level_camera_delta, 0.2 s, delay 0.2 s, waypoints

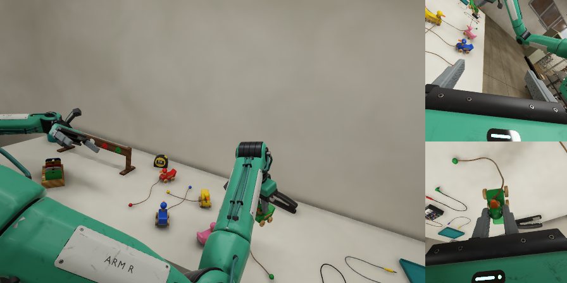R 231 423 612, 38 91 17, -60 11 79, 23. L -414 386 776, 85 13 -51, -40 -50 -77, 110. Camera 1451, 6 35 94, 99 -17 0

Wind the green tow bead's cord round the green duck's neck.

R540423433488455486477 L500500500
